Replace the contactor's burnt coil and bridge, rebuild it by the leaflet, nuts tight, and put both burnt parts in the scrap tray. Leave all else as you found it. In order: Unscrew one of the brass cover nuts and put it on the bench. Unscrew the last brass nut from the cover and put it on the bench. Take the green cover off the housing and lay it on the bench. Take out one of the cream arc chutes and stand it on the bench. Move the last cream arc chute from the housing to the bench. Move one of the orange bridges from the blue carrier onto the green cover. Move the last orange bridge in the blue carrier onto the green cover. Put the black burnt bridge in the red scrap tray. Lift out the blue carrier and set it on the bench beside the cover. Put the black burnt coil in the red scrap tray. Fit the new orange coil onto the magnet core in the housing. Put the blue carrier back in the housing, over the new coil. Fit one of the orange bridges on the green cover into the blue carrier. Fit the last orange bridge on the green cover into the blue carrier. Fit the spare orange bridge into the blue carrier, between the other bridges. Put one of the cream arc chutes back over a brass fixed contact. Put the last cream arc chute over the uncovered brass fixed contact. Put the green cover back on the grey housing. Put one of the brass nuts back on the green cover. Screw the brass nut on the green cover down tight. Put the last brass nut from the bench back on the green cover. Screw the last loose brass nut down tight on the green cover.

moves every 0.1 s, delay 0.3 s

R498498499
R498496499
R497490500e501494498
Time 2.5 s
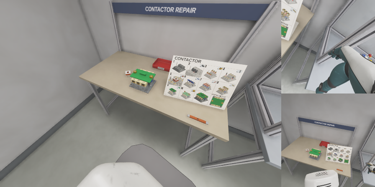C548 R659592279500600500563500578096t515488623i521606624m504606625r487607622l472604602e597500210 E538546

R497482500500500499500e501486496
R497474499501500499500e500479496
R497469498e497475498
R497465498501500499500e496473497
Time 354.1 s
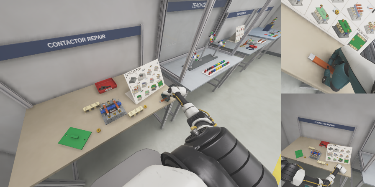C546 R558680399499600500446500584004t518532606i518559607m507543571r490540563l479539557e572611302 E468546

R499457499
R499454499m500500497r500501497l500501498
R499454498
R499454499
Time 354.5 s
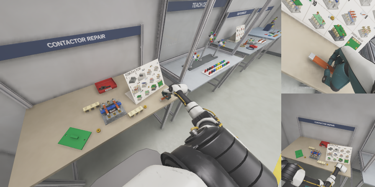C546 R558671399500600500446500584004t518533606i518560607m507544568r490540560l479540555e578607301 E468546

R499454499m500501498r500501499l500501498
R500460499
R500468499
R499479498m500501499r499501499
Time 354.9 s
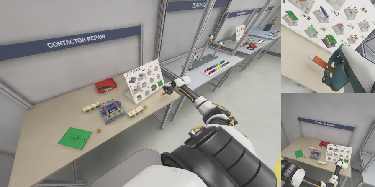C546 R558653399500600500446500584004t518533606i518560608m507544565r490541558l479541553e587598301 E468546

hold
R499496499
hold
hold
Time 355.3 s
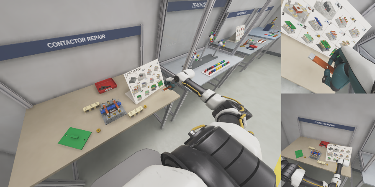C546 R558640399500600500446500584004t518533606i518560608m507545563r490542557l478541551e593588302 E468546

hold
B501505499
B502514498
B504525497
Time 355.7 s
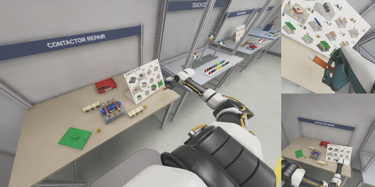C546 R558640399500600500446500584005t518533606i518560608m507545563r490542556l478541551e593587302 E468546

B505535496
B507545495
B508554494
B509559493
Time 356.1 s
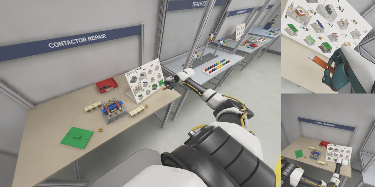C546 R557640398499600500446500584005t518533606i518560608m507545563r490542556l478541551e593587301 E468546

B510564493
B511568492
B511570492
B511570491
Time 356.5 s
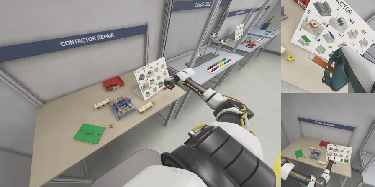C546 R558640399500600500445500584005t518533606i518560608m507545563r490542556l478541551e596587303 E468546

B511568492
B511566492
B510560493
Rt499505497i502491495r500501499 B508554494
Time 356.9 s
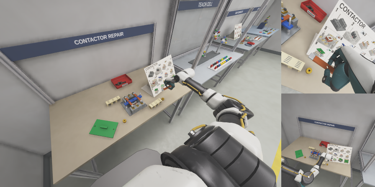C546 R558640399500600500446500584005t518533606i518560608m507545563r490542556l478541551e597587304 E469546

B507547495
B506537496
B504528496
B502517498
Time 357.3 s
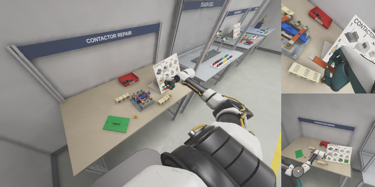C546 R559640399500600500446500584005t518533606i518559608m507545563r490543556l478541551e597588303 E469546

hold
R501498499
hold
hold
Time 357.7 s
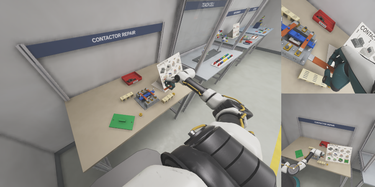C546 R560640400500600500446500584005t517533606i519559608m507545563r490543556l478541551e595588303 E469546

hold
hold
hold
hold
